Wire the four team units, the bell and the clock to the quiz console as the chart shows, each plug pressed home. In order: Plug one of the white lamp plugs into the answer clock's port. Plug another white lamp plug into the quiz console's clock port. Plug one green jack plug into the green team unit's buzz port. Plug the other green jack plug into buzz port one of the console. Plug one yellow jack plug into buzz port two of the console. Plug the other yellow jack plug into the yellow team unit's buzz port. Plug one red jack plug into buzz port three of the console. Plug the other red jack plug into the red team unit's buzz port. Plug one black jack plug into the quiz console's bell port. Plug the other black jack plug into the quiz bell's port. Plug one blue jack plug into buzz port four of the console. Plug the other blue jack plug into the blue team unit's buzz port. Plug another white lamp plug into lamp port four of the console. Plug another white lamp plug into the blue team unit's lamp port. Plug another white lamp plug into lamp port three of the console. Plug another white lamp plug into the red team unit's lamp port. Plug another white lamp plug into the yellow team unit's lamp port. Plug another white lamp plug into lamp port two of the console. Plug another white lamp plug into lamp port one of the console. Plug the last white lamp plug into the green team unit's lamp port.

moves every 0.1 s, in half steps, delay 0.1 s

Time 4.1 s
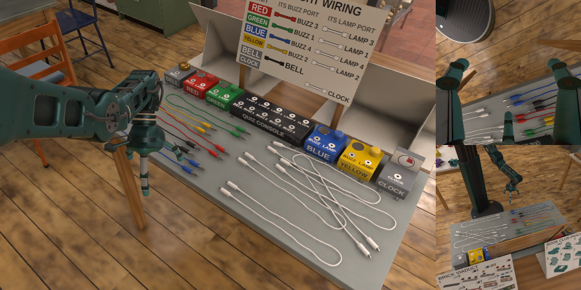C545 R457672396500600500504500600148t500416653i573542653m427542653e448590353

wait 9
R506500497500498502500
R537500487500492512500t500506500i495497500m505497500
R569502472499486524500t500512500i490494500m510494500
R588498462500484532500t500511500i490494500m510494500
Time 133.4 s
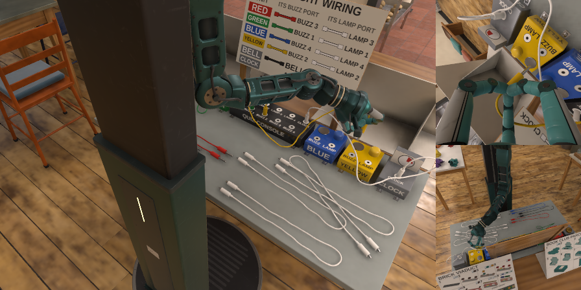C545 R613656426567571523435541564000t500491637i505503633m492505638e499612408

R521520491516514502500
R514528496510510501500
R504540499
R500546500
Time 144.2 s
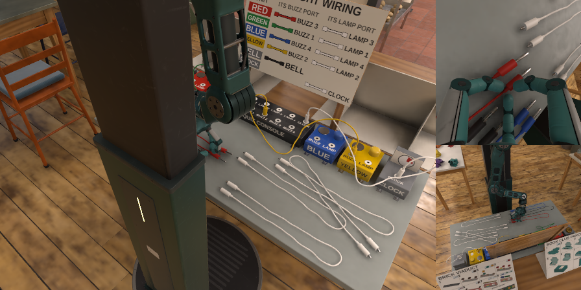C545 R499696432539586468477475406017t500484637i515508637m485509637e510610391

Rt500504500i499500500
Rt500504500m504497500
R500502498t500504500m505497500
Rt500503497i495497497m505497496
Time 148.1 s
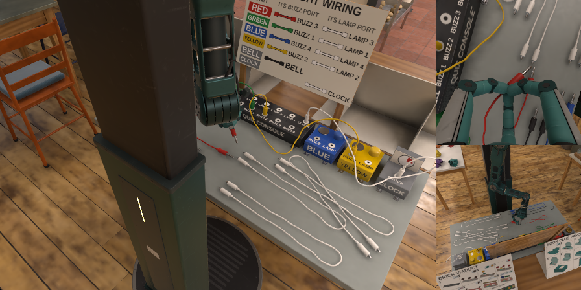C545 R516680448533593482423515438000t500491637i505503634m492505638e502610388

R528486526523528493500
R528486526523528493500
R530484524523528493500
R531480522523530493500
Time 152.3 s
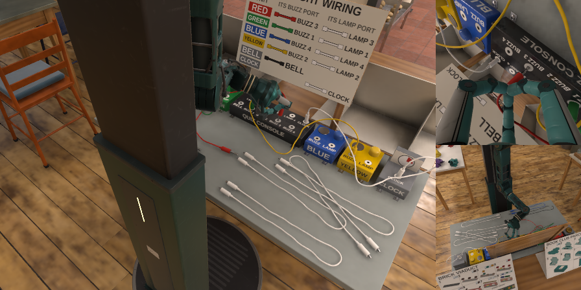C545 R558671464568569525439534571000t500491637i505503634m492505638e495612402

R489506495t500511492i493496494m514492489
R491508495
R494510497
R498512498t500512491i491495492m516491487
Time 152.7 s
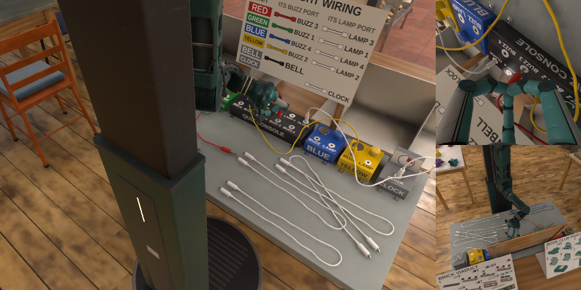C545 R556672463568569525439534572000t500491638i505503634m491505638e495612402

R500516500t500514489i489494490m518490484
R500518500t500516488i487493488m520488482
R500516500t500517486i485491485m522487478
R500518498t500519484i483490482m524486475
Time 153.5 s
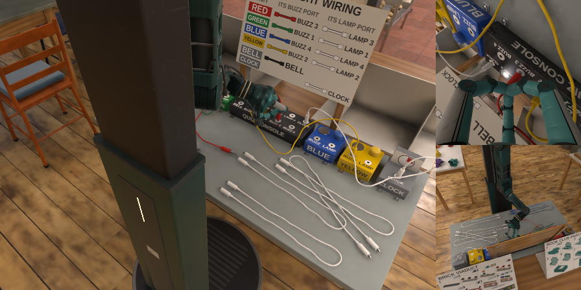C545 R556676463568568525439534572000t500491637i505503634m491505638e495612404

R497520496
R497516496
hold
hold
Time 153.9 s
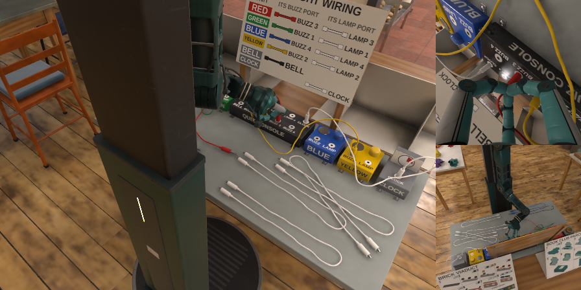C545 R556677463569568525440534572000t500491637i505503634m491505638e496612405

R498506498498500502500t500518484i484491483m523487476
R498496500500500500500t500508491i494496492m513493487
R500494502t500495498i506504500m498501496
R496492501t500489500i512507502m492505498
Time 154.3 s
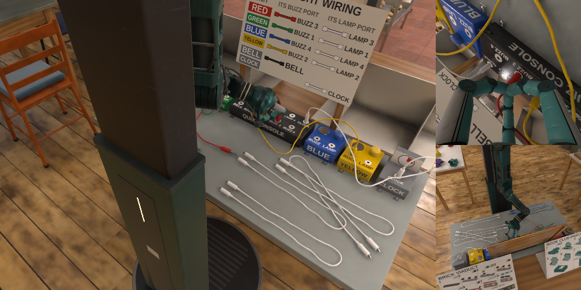C545 R556677463568569525439534572000t500491637i505503634m491505638e495612404

R485482496t500488501m490506499
R470474490t500492501m489506502
R460462485t500498499m492504501
R453458484498498500500t500501500m497502501
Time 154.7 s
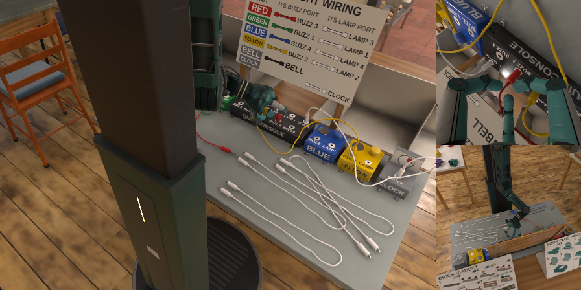C545 R553674462569568525440534572022t500479637i516509636m483510636e495612401

R455468484490488501500t500501500m501499500
R460480487480480503500m503498500
R462488489472476504500
R464492491472474504500
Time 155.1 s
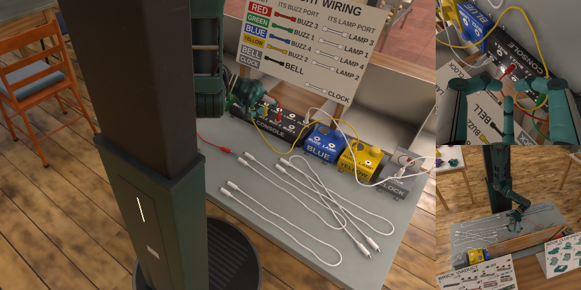C545 R544667459566571525434539565024t500480637i517510636m481511636e496611394

R466496491472472504500
R470502490472474504500
R473506494472474504500
R475508497475474506500
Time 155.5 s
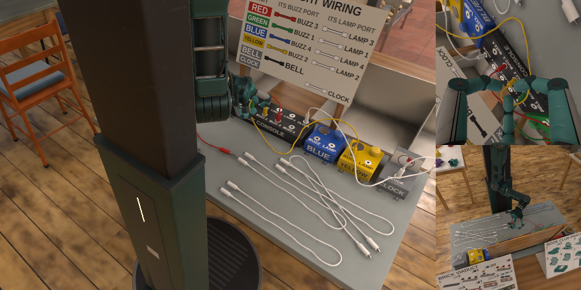C545 R536667457559578521422549539023t500480637i517510636m483510636e499610389

R475512497473474506500
R475516497473474506500
R476518499475474506500
R476518499475474506500
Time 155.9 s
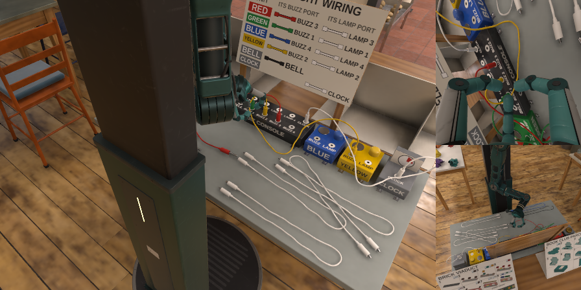C545 R531669456553583517416551517023t500480637i517510636m483510636e501610388

R475516497473474506500
R475516497475472508500
R475514495475472508500
R477514493475472506500
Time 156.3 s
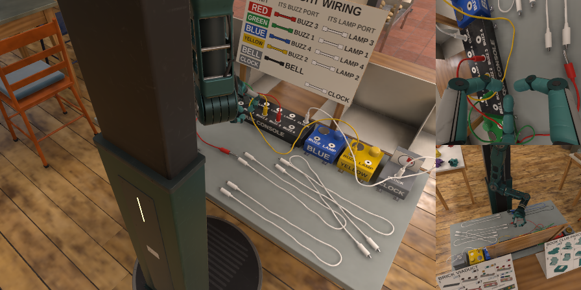C545 R526673456547588510413548491023t500480637i517510636m483510636e502610388

R477512491475474506500
R477510491475472506500
R477508491475472506500
R474506489475472506500
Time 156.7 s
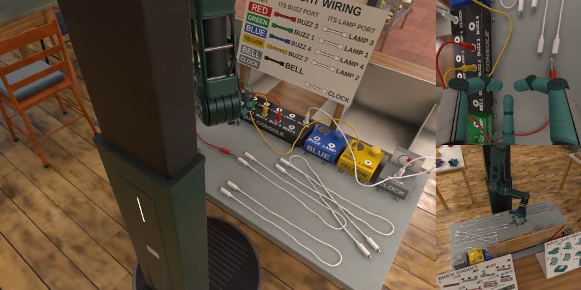C545 R520676453542591501416540462023t500480637i517510636m483510636e504610387

R476506489477472505500
R476508489477472505500
R476510489475472506500
R477510491475472506500
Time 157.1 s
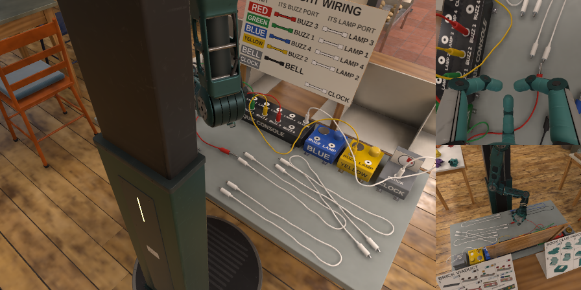C545 R516677451540591494424530443023t500480637i517510636m483510636e505609387

R479510493477472507500
R477510493477472507500
R477512491477472507500
R477514491477472505500
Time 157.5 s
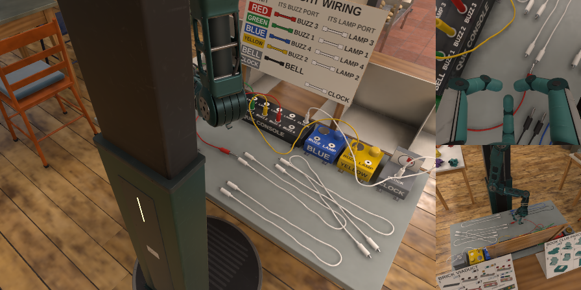C545 R510679449538591485439513422023t500480637i517510636m483510636e506609388

R478514489475472506500
R479512491475472508500
R478512489477472507500
R478512487477472507500
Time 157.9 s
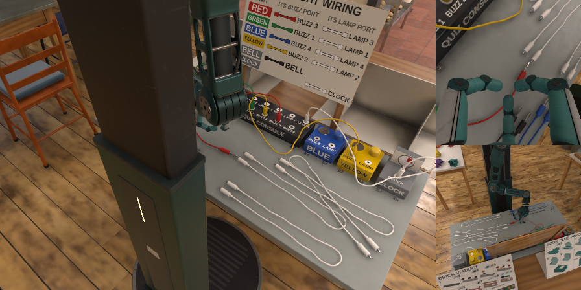C545 R506682447538589477456496410023t500480637i517510636m483510636e506610389

R478510487477472507500
R480508489477472507500
R484506490480476505500
R487504492486482504500
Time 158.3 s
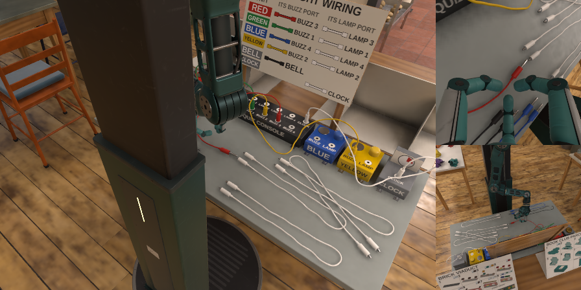C545 R502684444540587471473481406023t500480637i517510636m483510636e506610390

R493502495492490503500
R498502498
hold
hold
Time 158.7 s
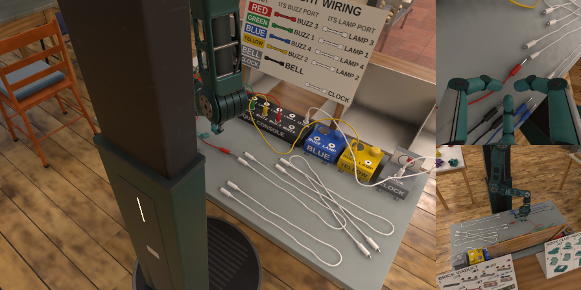C545 R500685443541586469482474405023t500480637i517510636m483510636e506610391

R500500500
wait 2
R513522480497488496500
R527542464495478493500
R531546463497482492500
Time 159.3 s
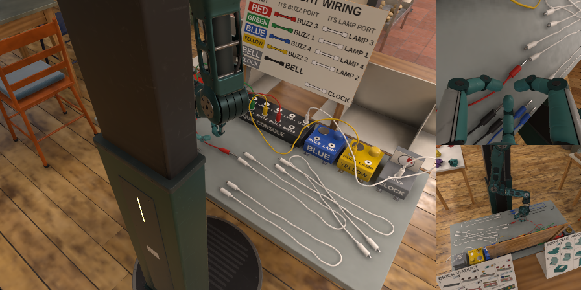C545 R502687440544584470486473405023t500480637i517510636m483510636e507610390

R524536481500492498500
R515526492
R507518495
R502512498
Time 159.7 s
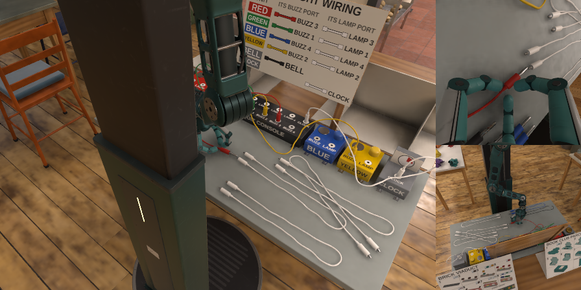C545 R506694436548583472491472404023t500480637i517510636m483510636e509609387

hold
hold
hold
R500502502t500505500i496498500m504498500
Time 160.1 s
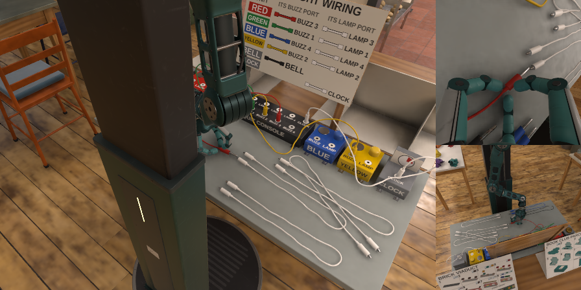C545 R507695436547583472491472404023t500480637i517510636m483510636e508609388

hold
Ri496498500m504498500
Rt500504500i496498500m504498500
Rt500504500i496498500m504498500
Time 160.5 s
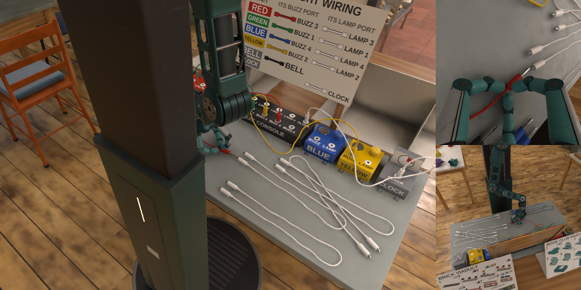C545 R507696437547583472491472404014t500485636i513508636m486508636e508609388

Rt500504500i500500501m504498500
Rt500504500i501500500m504498500
Rt500499500m504498500
Rt500503497i494497496m504498496
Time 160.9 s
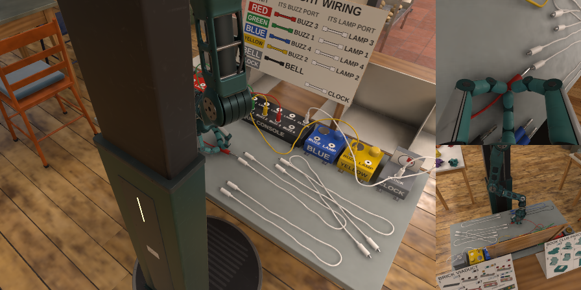C545 R507696437547583472491473404009t500489637i513507637m490506637e508609388

Rm504498496
R502500500t500504498
Ri496498499m505497496
R500494500t500505497
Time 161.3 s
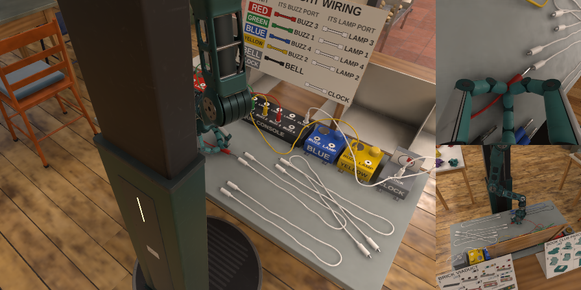C545 R507696437547583472491473404006t500489636i510506634m490506636e508609388

R500488500m507496495
R500476500t500506496i497498500m507496494
R500468500t500506496i495497497m508496494
R500476500
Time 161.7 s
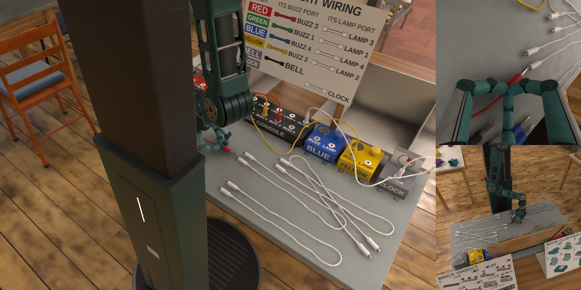C545 R507692437547583472491473404003t500490636i507504634m491505636e509609387

R500490500t500507495i495497497m510495493
hold
Rt500508495i494497496m511494492
R500500500t500509494i494496495m512493491
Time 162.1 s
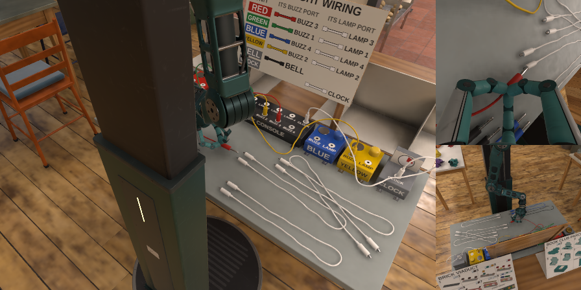C545 R507690437547583472491473404001t500490636i505503633m491505636e510608385

hold
R499498504502502500500t500510493i492496494m513492490
R488486530513508504500
R474474560523514509500t500511492i491495493m514492488
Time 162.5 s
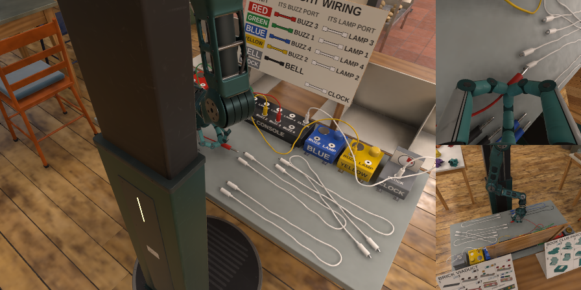C545 R506690437547584472490474404001t500490636i505503633m491505637e510608386

R470466575530516512500t500512492i490494492m515491488
R470464577532516512500t500512491i490494491m516491486
R472466575530518512500
R472466575530518514500t500514490i488493490m517490485
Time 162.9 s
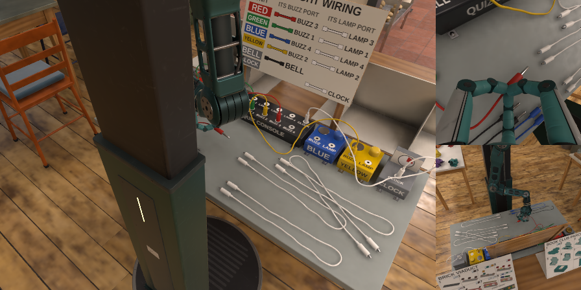C545 R500683453537592486480493402001t500490637i505503634m491505637e507609388

R472468575530516514500t500514489i488493489m518490484
R472470575530516514500
R474472572530518514500
R474472572530518516500
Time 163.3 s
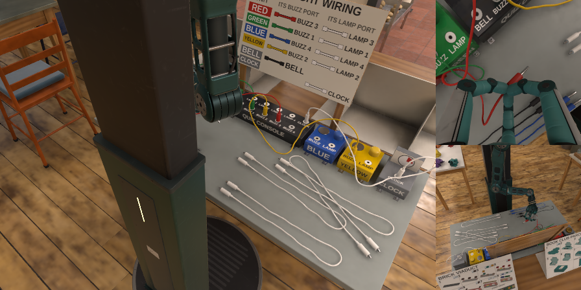C545 R494676469526596502468511406000t500490637i505503634m491505637e504611393

R476474572530516516500
R476474574529516516500
R478474574529516516500
R476472574531516518500
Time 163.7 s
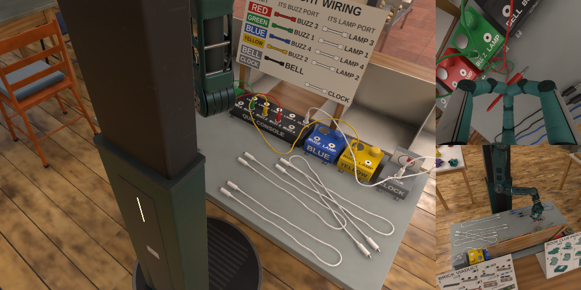C545 R488671485516597520455525414000t500490637i505503634m491505637e500612398

R478470574531516518500
R478470574529514518500
R478468576529514518500
R478470576529514518500
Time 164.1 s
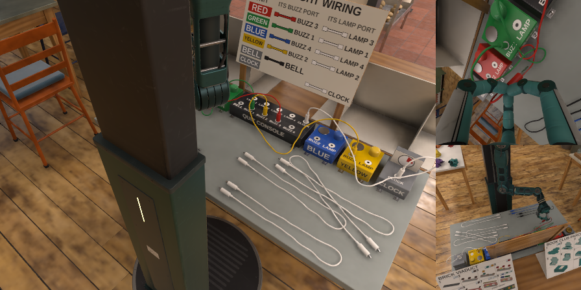C545 R483665501507592539442535427000t500490637i505503634m491505637e497612405

R482470575531514518500
R482470577531514520500
R483470579529514520500
R486474577527514520500
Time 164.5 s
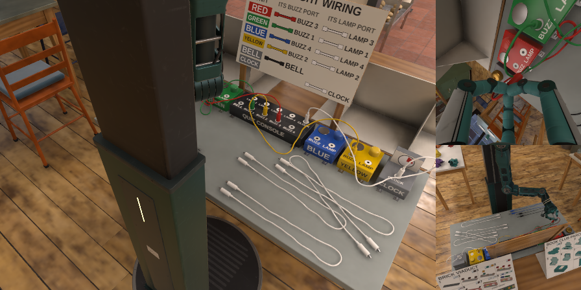C545 R479658517499582557430540441000t500490637i505503634m491505637e494612412

R493500551523516517500
R501530522516518516500
R505546505514518514500t500515488i487492487m519489482
R506546503512518514500t500514489i488493489m518490484
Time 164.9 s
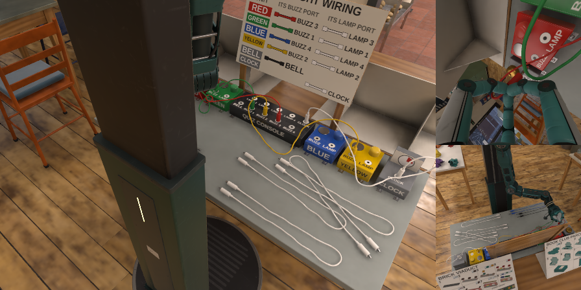C545 R478660527497573568419538456000t500490637i505503634m491505637e491611420

R504536501507512509500
R500524500
R500514500
R500506500
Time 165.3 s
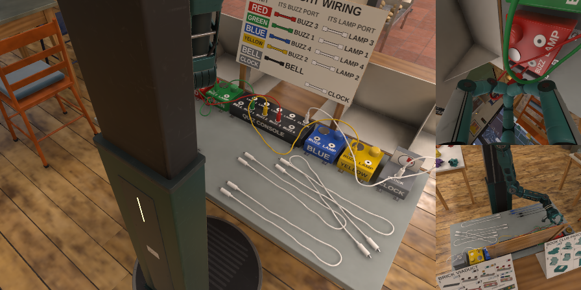C545 R478666527498569572414535464000t500490637i505503634m491505637e489611422

hold
hold
R500500500
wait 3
R500502500500500502500
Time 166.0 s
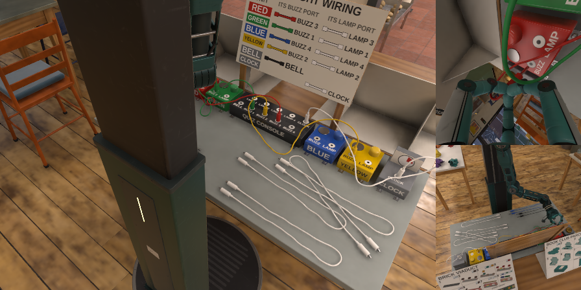C545 R478667527498570572414536463000t500490637i505503634m491505637e489611422

R500508500
R500512500
R500512500500502500500
R500512500
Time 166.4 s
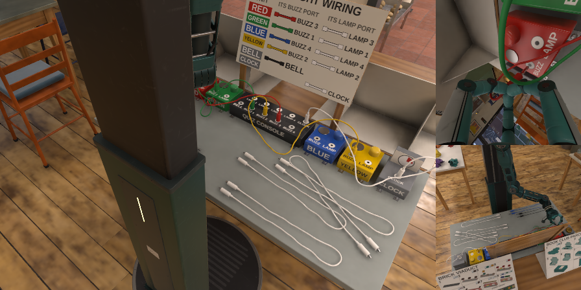C545 R478669527498569572414535464000t500490637i505503634m491505637e489611423

R500512500
R500510498
R499508496
R501510492
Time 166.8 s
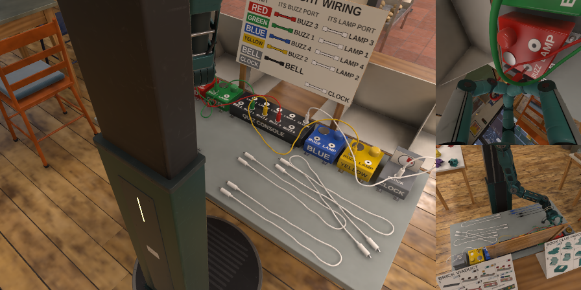C545 R478671527498569572413535464000t500490637i505503634m491505637e489610424

R501510492
R501510492
R499510496
R500514498t500515489i487492488m519489483
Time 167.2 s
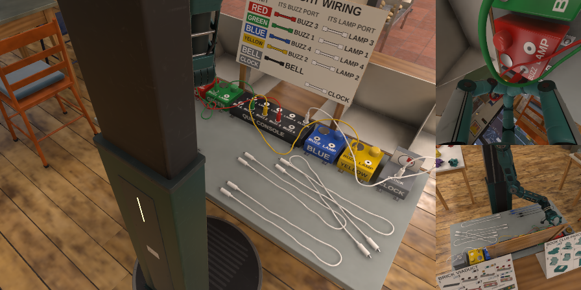C545 R478673526498569572413535464000t500490637i505503634m491505637e489610424

R500516498t500516487i485491485m521488480
R502518498t500518486i483490483m523487478
R500516500t500519484i482490481m524486476
R502518498
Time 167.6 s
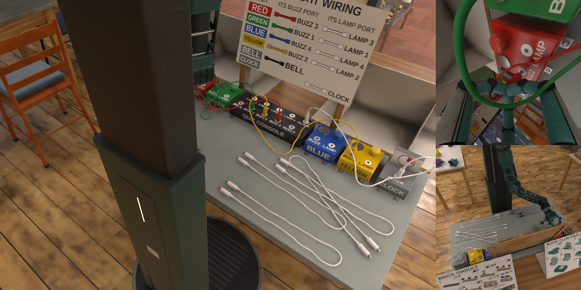C545 R478675526498569573413535465000t500490637i505503634m491505637e488610425

R501522496
R503524495
R503528495
R502524500
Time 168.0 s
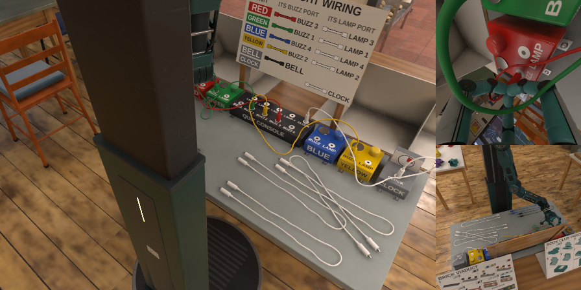C545 R478676526498568573413535465000t500490637i505503634m491505637e488610426

R502522498
hold
hold
R500506498498500500500
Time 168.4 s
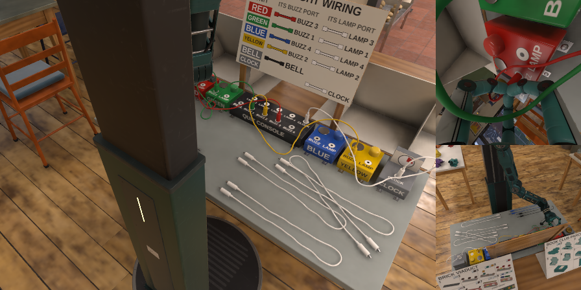C545 R478678526498568573413535465000t500490637i505503634m491505637e487609427

R498498500500500500500t500514488i487493487m518489482
R498494500t500501496i500500497m505497493
R498492498t500492499i510506502m494504499
R498482486t500489500i512507503m491505500
